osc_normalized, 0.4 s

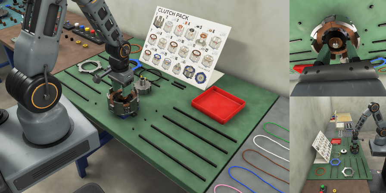R 383 50 99, 1 0 -100, -13 99 0, 46. Base. Camera -63 -631 703, 50 60 -62, 76 -64 -1

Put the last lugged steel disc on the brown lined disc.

[0.080, 0.481, 0.046, 0.000, 0.000, 0.000, -0.11, 0.000, 0.000, 0.000]
